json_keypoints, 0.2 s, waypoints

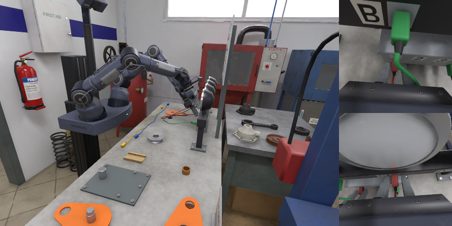R 688 55 158, 57 1 -82, 1 -100 0, 29. L 662 204 49, 58 0 -82, 1 -100 0, 29. Base. Camera 781 -969 490, -25 90 -36, 96 28 4
{"right": {"points": [619.3, 54.4, 256.7, 687.6, 79.5, 158.2, 687.8, 30.8, 158.0]}, "left": {"points": [592.8, 203.7, 146.9, 662.2, 180.0, 48.8, 661.9, 228.6, 48.9]}, "base": [0.0, 0.0, 0.000]}

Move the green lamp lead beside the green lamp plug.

{"right": {"points": [613.7, 54.2, 261.6, 682.0, 79.3, 163.1, 682.3, 30.6, 162.9]}, "left": {"points": [588.8, 204.6, 152.2, 657.6, 180.7, 53.8, 657.3, 229.3, 53.7]}, "base": [0.1, 0.1, 0.000]}
